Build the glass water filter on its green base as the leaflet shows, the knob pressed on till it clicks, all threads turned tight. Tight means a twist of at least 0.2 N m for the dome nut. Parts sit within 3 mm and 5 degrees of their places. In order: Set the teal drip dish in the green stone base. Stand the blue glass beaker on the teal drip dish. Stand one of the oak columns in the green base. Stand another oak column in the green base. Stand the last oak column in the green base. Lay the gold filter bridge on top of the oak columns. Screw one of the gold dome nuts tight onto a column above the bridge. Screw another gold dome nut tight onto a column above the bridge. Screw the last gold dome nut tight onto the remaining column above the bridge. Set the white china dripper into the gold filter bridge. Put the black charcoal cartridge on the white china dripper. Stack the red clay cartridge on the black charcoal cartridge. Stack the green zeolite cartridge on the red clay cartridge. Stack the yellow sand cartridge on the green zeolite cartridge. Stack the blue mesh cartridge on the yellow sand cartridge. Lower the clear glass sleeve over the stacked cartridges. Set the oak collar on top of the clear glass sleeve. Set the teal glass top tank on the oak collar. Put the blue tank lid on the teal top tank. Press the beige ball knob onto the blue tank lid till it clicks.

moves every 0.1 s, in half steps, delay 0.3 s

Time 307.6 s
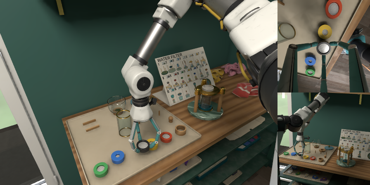C528 R498629382500600500536500407049t500470699i527515699m473516699e548487409

R589446571e616458461
R588444573
R590444574
R590444574
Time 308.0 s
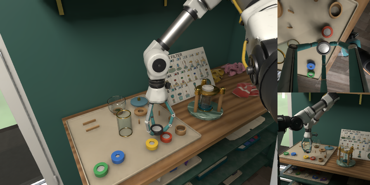C528 R513619395499600500536500407049t500470699i527515699m473516699e575483408

R591444575i486493496
R592444573
R591444575
R590446574
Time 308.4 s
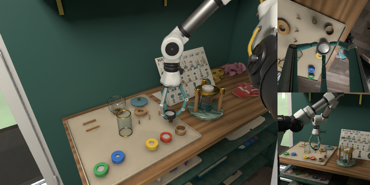C528 R529610408499600500536500407049t500470699i527515699m473516699e594476399

R590446574
R591448575
R593452576
R594458577
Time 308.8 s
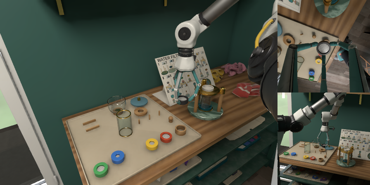C528 R545601422500600500536500407049t500470699i526515699m473516699e608472389

R594468577
R596476579
R596488579
R592500578
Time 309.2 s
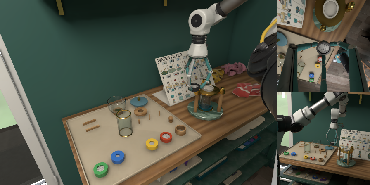C528 R561592436500600500536500407049t500470699i526515699m473516699e618473383

R574526562
R552546544
R526552522
R511542508
